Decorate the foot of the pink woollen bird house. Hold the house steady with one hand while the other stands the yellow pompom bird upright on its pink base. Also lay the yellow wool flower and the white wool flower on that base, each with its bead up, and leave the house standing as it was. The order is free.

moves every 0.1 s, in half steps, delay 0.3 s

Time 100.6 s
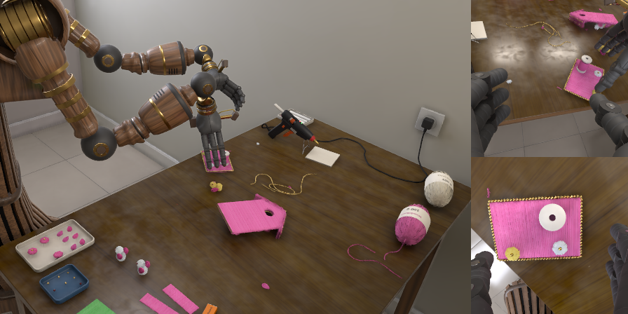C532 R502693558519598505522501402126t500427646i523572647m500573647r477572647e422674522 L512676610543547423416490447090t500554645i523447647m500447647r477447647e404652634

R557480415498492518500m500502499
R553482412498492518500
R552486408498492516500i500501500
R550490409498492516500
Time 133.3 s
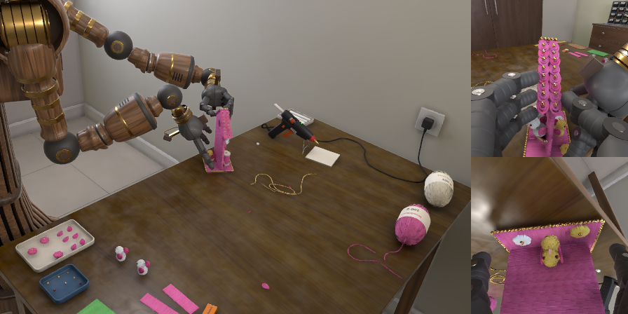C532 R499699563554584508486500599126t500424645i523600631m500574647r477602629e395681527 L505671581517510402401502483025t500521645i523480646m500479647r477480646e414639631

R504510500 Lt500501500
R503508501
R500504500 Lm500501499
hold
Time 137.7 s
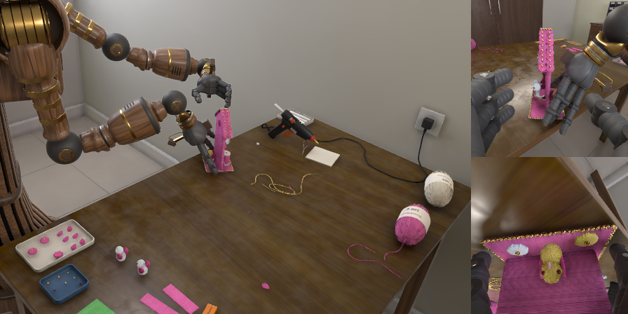C532 R502703564554584507488500599126t500424645i523601630m500574647r477602629e396681527 L499671606517510402401502483079t500549645i523453646m500453646r477453646e409644643

R501500497
R500500496
R500498496
R500498496
R500498496
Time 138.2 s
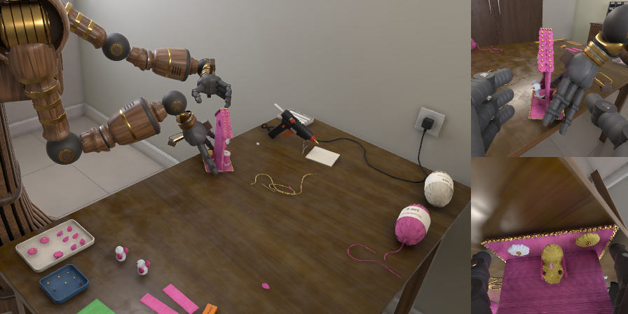C532 R503703563554584507488500599126t500424645i523601630m500574647r477603629e396681527 L499671606517510402401502483079t500549645i523453646m500453646r477453646e409644643

hold
R501500497
R500500496m500498500
R500500496500498500500
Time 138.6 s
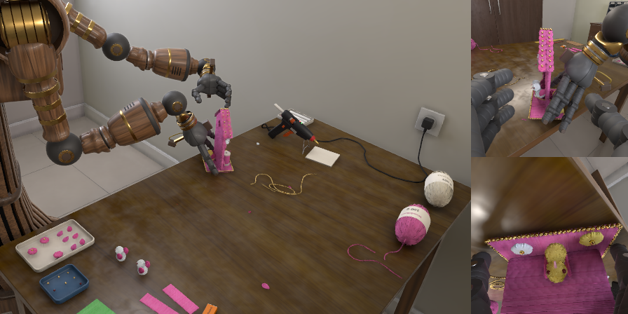C532 R503703562554584507488500599126t500424645i523601630m500575646r477602629e396681526 L499671606517510402401502483079t500549645i523453646m500453646r477453646e409644643

R500500494
R501498491500498500500m500498501
R503498490500496500500
R503498490m500497502
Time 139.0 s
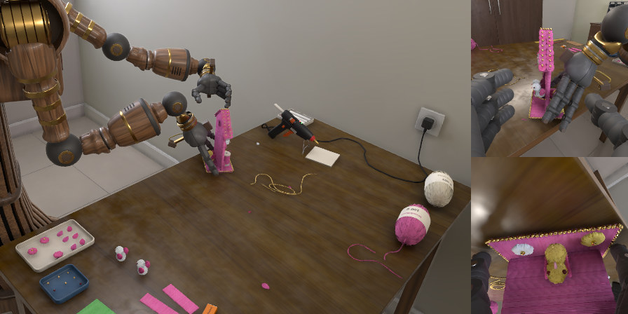C532 R503703562554584508487499599126t500424645i523601630m500575646r477602629e397681525 L499671606517510402401502483079t500549645i523453646m500453646r477453646e409644643

R502500488500496500500
R502500488500496500500
R504500488500496500500m500496502
R504500488500496500500m500495502
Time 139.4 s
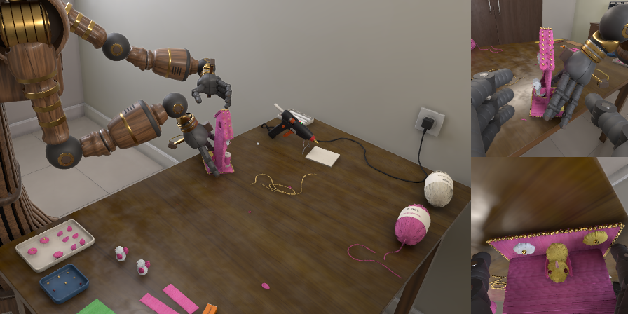C532 R503703560554584509485499599126t500424645i523601630m500575646r477603629e398681521 L499671606517510402401502483079t500549645i523453646m500453646r477453646e409644643

R503500486500496500500
R503500486500496500500m500494502
R503500486498496501500m500494502
R504500488498494501500m500494502
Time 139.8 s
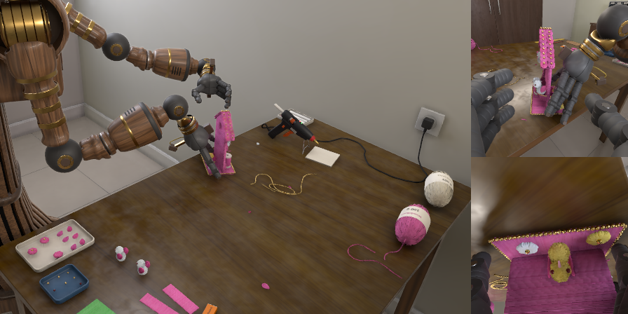C532 R504703557554584511481499598126t500424645i523601630m500576646r477602629e399681517 L499671606517510402401502483079t500549645i523453646m500453646r477453646e409644643

R504500488
R504500488500496500500
R503500486500496500500
R503500486500496500500m500494502
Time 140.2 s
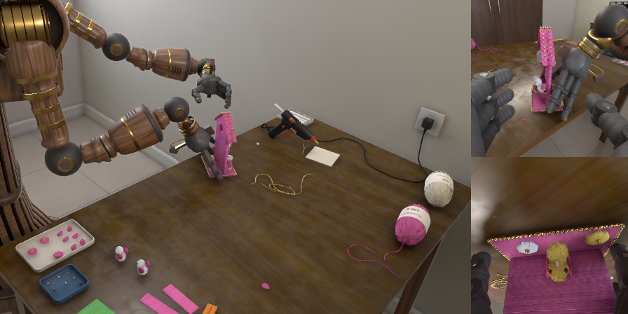C532 R505703555553584512478500597126t500424645i523602630m500575646r477602629e400681512 L499671606517510402401502483079t500549645i523453646m500453646r477453646e409644643

R504500488500496500500
R504500488500494500500
R504500488
R506500487500496500500
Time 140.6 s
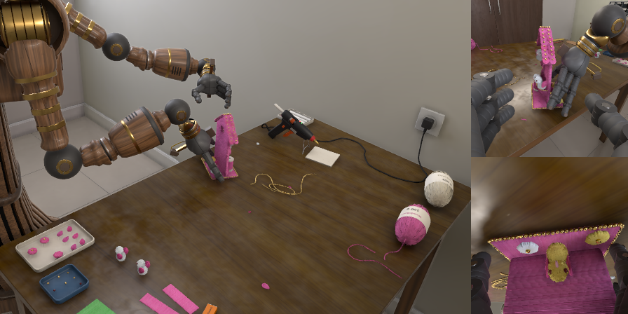C532 R505703552553584514475499597126t500424645i523602630m500574647r477603629e402680507 L499671606517510402401502483079t500549645i523453646m500453646r477453646e409644643

R504500488500496500500
R504500488497496499500
R504500490497496499500
R504500490500496500500m500495502
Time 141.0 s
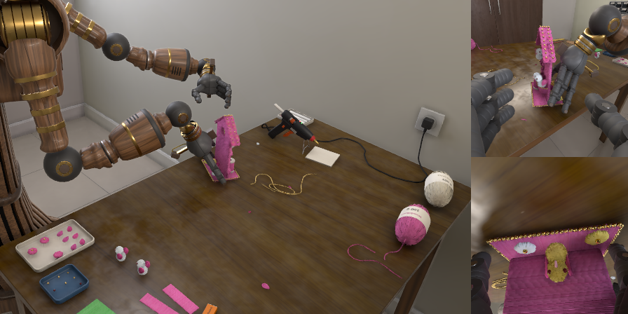C532 R506703550552584516472499596126t500424645i523602630m500573647r477602629e403679502 L499671606517510402401502483079t500549645i523453646m500453646r477453646e409644643

R504500490500496500500m500495502
R503500490
R503500492500498500500
R502500495
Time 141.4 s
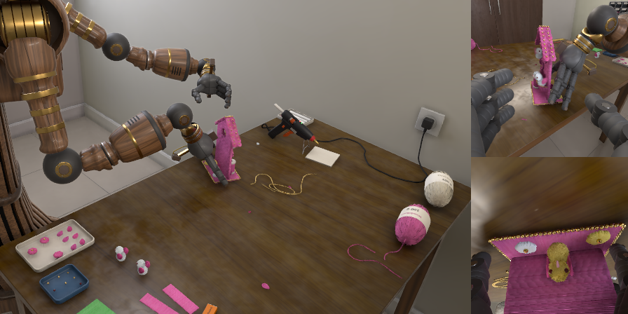C532 R507703548552584518469499595126t500424645i523602630m500574646r477603629e404677498 L499671606517510402401502483079t500549645i523453646m500453646r477453646e409644643

R502500495498498501500m500494502
hold
R500500500
R499500503499500498500
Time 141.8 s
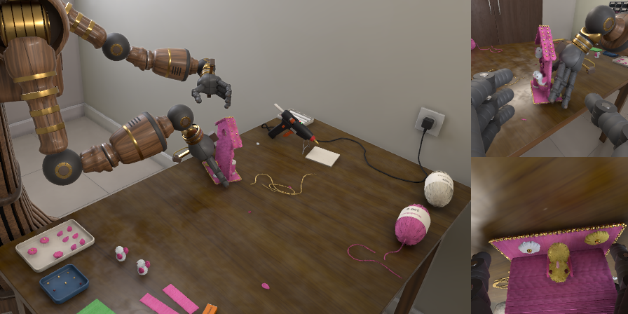C532 R508703547551584519467499595126t500424645i523602630m500575646r477603629e405676496 L499671606517510402401502483079t500549645i523453646m500453646r477453646e409644643

hold
hold
Rm500495502
hold
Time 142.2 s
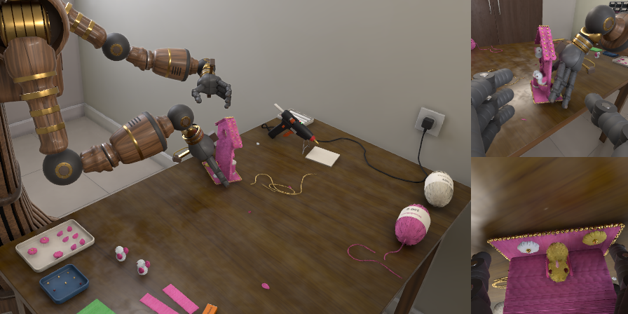C532 R508703547551584519467499594126t500424645i523602630m500574647r477602629e405676496 L499671606517510402401502483079t500549645i523453646m500453646r477453646e409644643

hold
hold
hold
Rm500496502
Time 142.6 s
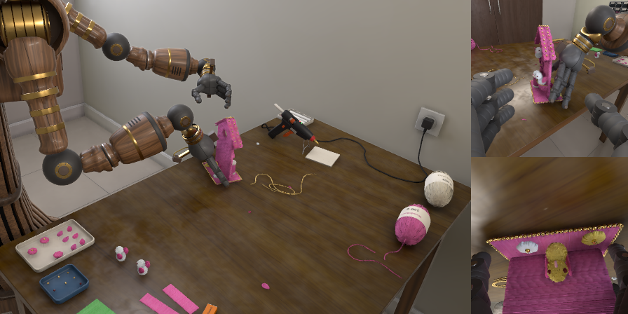C532 R508703547551584519467499594126t500424645i523602630m500573647r477602629e405677496 L499671606517510402401502483079t500549645i523453646m500453646r477453646e409644643

hold
Rm500497501
R504500499
R506500498
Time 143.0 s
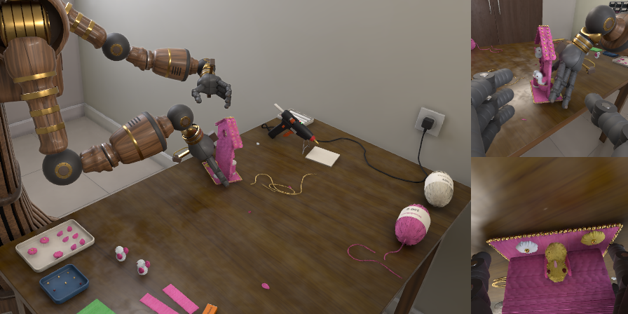C532 R508703547551584519467499594126t500424645i523602630m500573647r477603629e405677496 L499671606517510402401502483079t500549645i523453646m500453646r477453646e409644643

hold
R503500497m500497501
R502500495500498500500
R502500495m500497501
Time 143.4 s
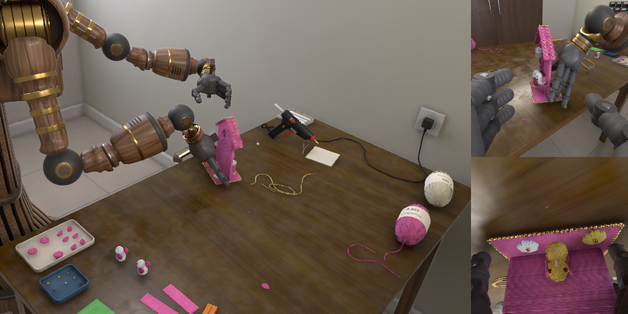C532 R508703546551584519467499594126t500424645i523602630m500573647r477603629e406676496 L499671606517510402401502483079t500549645i523453646m500453646r477453646e409644643

R502502493500498500500
R503502492
R503500490498496501500m500497501
R504500490
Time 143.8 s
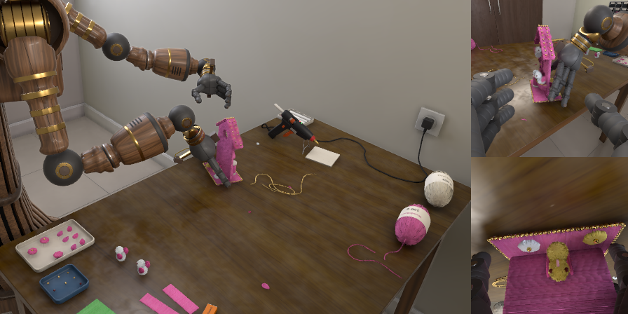C532 R509703546551584520466499594126t500424645i523602630m500574647r477603629e406676494 L499671606517510402401502483079t500549645i523453646m500453646r477453646e409644643

R506500489499496498500m500496502
R504500488499496498500
R504500488500496500500
R506500487500494500500m500493503
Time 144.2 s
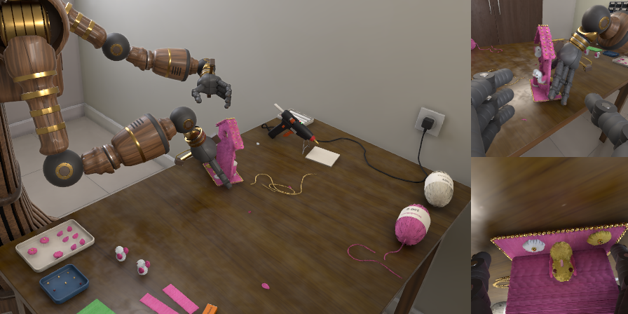C532 R509703544550584520464499593126t500424645i523602630m500576646r477603629e407675492 L499671606517510402401502483079t500549645i523453646m500453646r477453646e409644643

R506500489500494500500
R506500487498496501500m500493503
R506500487498496501500
R506500489499496498500m500492503
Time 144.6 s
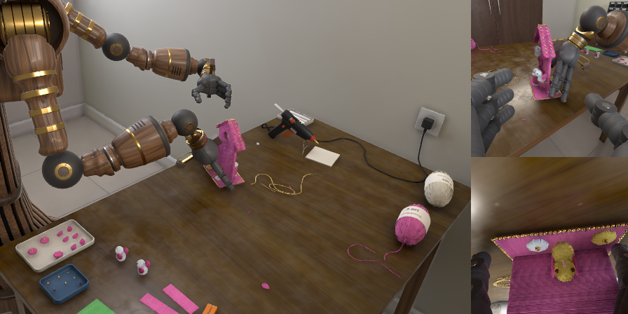C532 R510703541550584523460499592126t500424645i523602630m500576646r477603629e408673487 L499671606517510402401502483079t500549645i523453646m500453646r477453646e409644643

R506500489499494498500
R506500487m500492502
R506500487500496500500m500492502
R506500489500496500500m500492502
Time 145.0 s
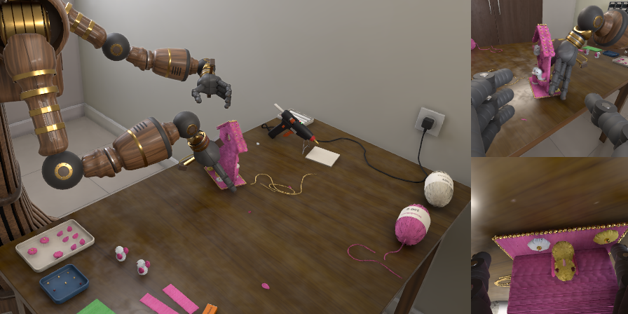C532 R512703539549584524457499590126t500424645i523602630m500576646r477603629e410671484 L499671606517510402401502483079t500549645i523453646m500453646r477453646e409644643

R506500489500494500500
R506500487m500494502
R506502487498496501500
R506502489498494501500m500495502
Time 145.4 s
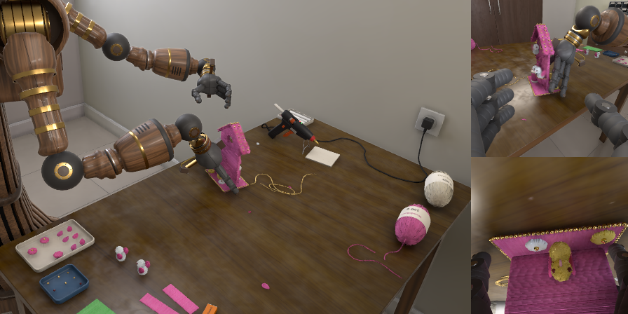C532 R513703537548584526454499589126t500424645i523602630m500573647r477603629e411669481 L499671606517510402401502483079t500549645i523453646m500453646r477453646e409644643

R508500488499494498500m500495502
R508500488499496498500
R506500489500496500500
R508500488500496500500
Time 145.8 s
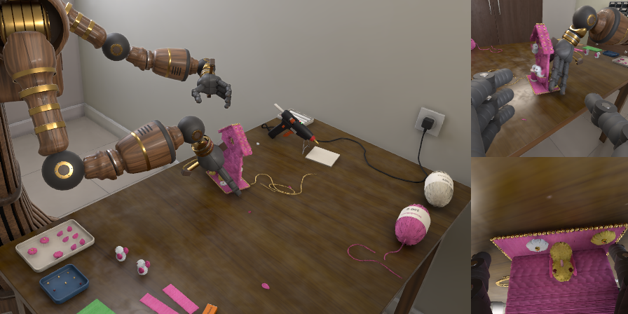C532 R514703535547584527451499587126t500424645i523602630m500573647r477603629e412667478 L499671606517510402401502483079t500549645i523453646m500453646r477453646e409644643

R508500488499496498500
R506500489497494499500
R506500489498494501500
R508500488500496500500
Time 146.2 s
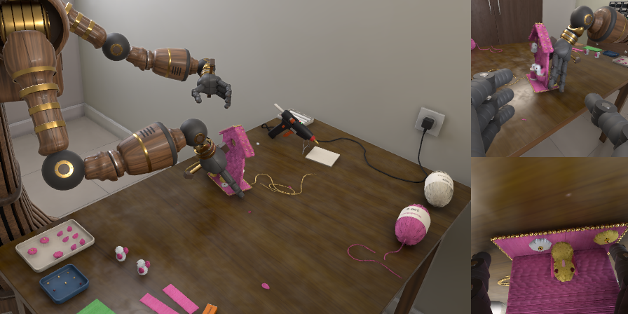C532 R516703532546584529448499585126t500424645i523602630m500574646r477602629e414665475 L499671606517510402401502483079t500549645i523453646m500453646r477453646e409644643

R507500491500496500500
R505500491
R506500493499496498500
R504500494
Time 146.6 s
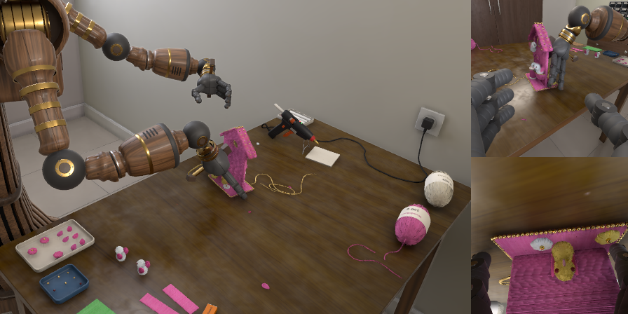C532 R517703530545584531445499584126t500424645i523602630m500574646r477602629e415663473 L499671606517510402401502483079t500549645i523453646m500453646r477453646e409644643

R504500494
R504500494498498501500
R502500495m500493503
R499500498
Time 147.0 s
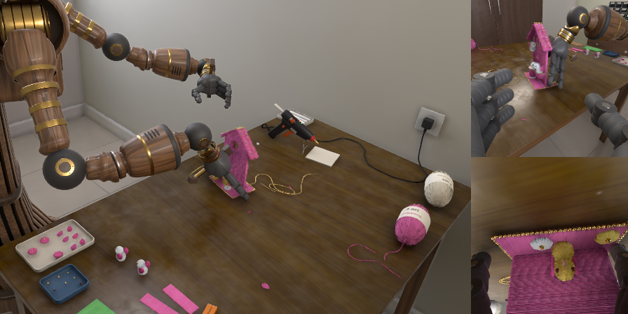C532 R518703529545584532443499582126t500424645i523602630m500574646r477603629e416662472 L499671606517510402401502483079t500549645i523453646m500453646r477453646e409644643

R497500503
R496502506
R497502503
Rm500496501
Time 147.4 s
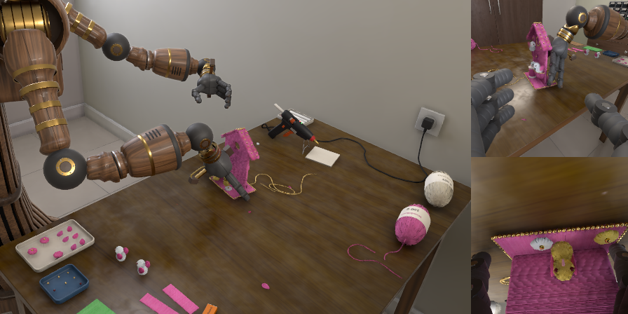C532 R518703529544584532442499582126t500424645i523602630m500574647r477603629e416661472 L499671606517510402401502483079t500549645i523453646m500453646r477453646e409644643

Rm500497501
Rm500498501
hold
Rm500499500
R500500500
Rm500499500
hold
R500500500m500500501
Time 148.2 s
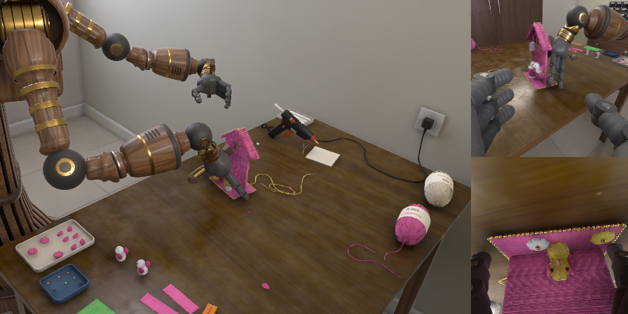C532 R518703529544584532442499582126t500424645i523602630m500572648r477603629e416662472 L499671606517510402401502483079t500549645i523453646m500453646r477453646e409644643

Rm500501500
R502500499
hold
R500498500
R500498500m500500499
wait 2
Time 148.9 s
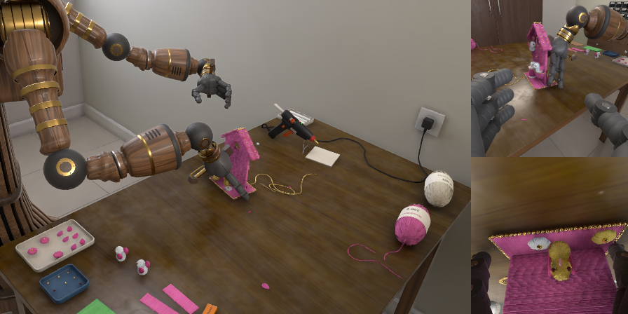C532 R518703529544584532442499582126t500424645i523602630m500573647r477603629e416662472 L499671606517510402401502483079t500549645i523453646m500453646r477453646e409644643

hold
R499498498
Rm500501500
R500498500
hold
R500498500
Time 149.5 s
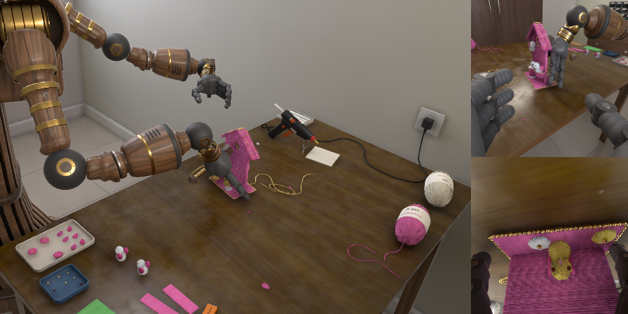C532 R518703529544584532442500582126t500424645i523602630m500574646r477603629e416662472 L499671606517510402401502483079t500549645i523453646m500453646r477453646e409644643

R498496501
hold
R498496501
R498496501
R496494500
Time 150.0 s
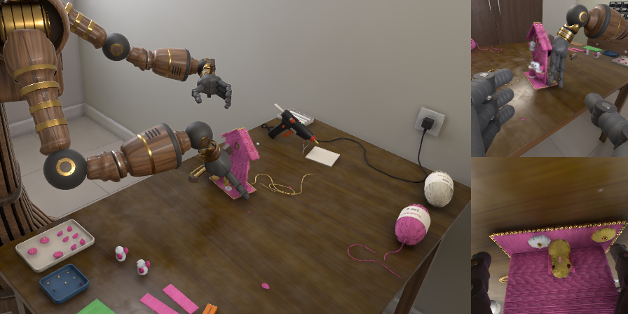C532 R518702529544584532442500582126t500424645i523602630m500575646r477603629e416662472 L499671606517510402401502483079t500549645i523453646m500453646r477453646e409644643

R496492500
R494490500
R490488497
R487484494
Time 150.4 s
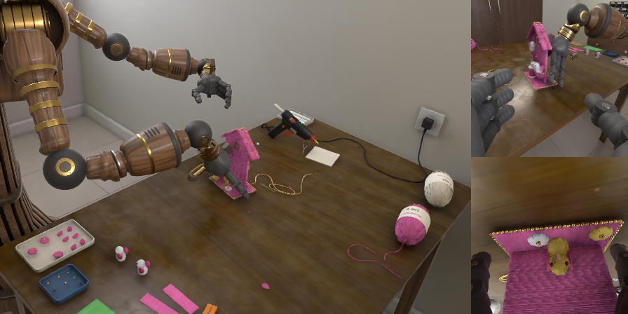C532 R518701529544584531442500582126t500424645i523602630m500575646r477603629e416661472 L499671606517510402401502483079t500549645i523453646m500453646r477453646e409644643

R481480490
R473478485
R467474483
R467472483
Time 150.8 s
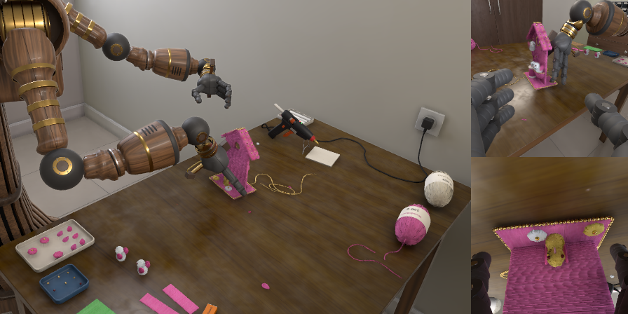C532 R515698528544584532442500582126t500424645i523602630m500575646r477603629e415659469 L499671606517510402401502483079t500549645i523453646m500453646r477453646e409644643

R473476485
R478484489
R487492494
hold
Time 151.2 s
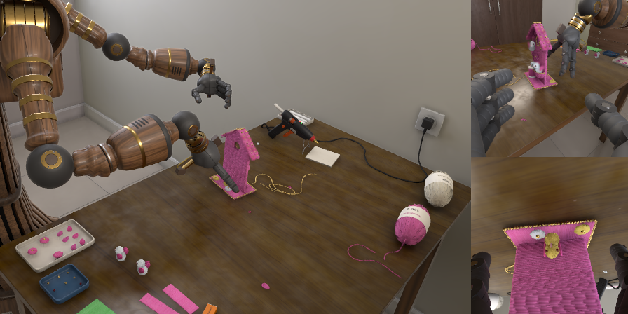C532 R509693525544584531443500582126t500424645i523602630m500575646r477603629e414650457 L499671606517510402401502483079t500549645i523453646m500453646r477453646e409644643

hold
hold
hold
hold
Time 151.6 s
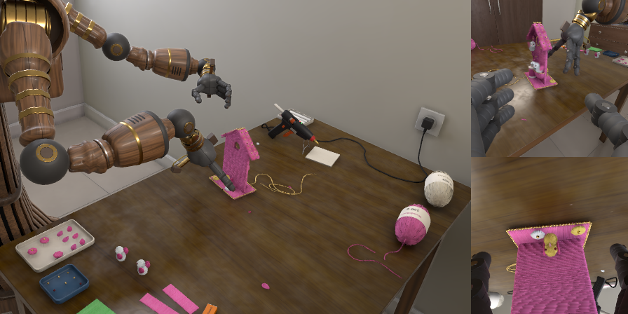C532 R506692524544584531442500582126t500424645i523602630m500575646r477603629e413644452 L499671606517510402401502483079t500549645i523453646m500453646r477453646e409644643

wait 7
R494498507t500509500i500501499m500490500 L494502513504498499500t500508500i500492500m500492500r500492500
R489498515499504503500t500512500m500487500 L488506529506496498500t500516500i500485500m500485500r500485500
R483498522498506505500t500511500m500488500 L481510544507494495500t500524499i500477500m500477500r500477500
R478496526498506505500t500509499m500488500 L478514554509494494500t500520500i500485501m500485501r500485501
R473496530498506507500t500508499m500488500 L475518566512492493500t500514499
R471498535497508508500t500507500m500488500 L469520575514490492500t500506500i500495500m500495500r500495500
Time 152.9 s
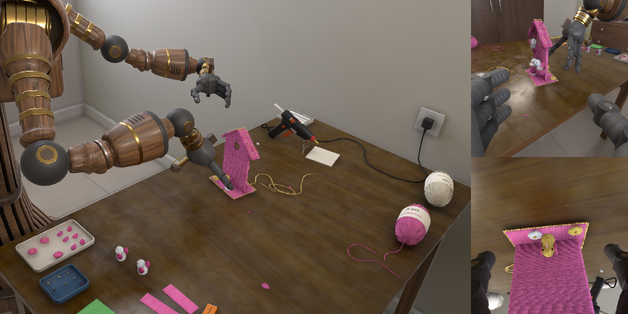C532 R506692525544584531443499582122t500429646i523601630m500569647r477603629e413646454 L499672608518512402402503482086t500552645i523449647m500449647r477449647e407647643

R465498542497510510500t500507500m500488499 L467520580514488492500
R462496550496510510500t500507500m500488494 L467520580514488492500m500497499r500497499
R460496552496512510500t500508500m500487489 L472518569512490493500
R463498553496514512500t500509500m500487486 L475516557509492494500
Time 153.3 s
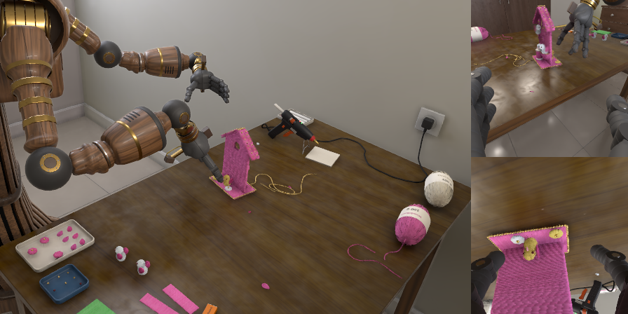C532 R500691531541587527448498585092t500441645i523601631m500552647r477603629e411655461 L493676623525520405403510476126t500575645i523429647m500429647r477429647e398655648

R468500556495514515500t500509498m500489490 L483512543507494495500
R475500562493514516500t500510494m500490494 L487510533505496496500
R486502563493516516500t500510491m500491498 L492504518504498499500
R499504563495518515500t500510488m500488499
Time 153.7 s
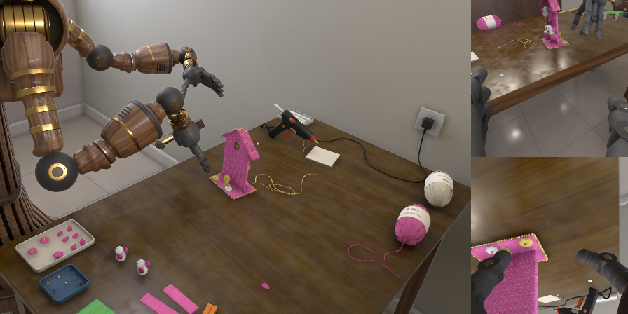C532 R492691542536591521456496590068t500449645i523601631m500534636r477603629e408670481 L487680638534527410406517470126t500576645i523426647m500426647r477426647e390660655

R514506561495516515500t500512488m500495500
R525508559493516516500t500510492m500495500
R537508554495516515500t500508496m500496500
R543506548496514512500t500506499
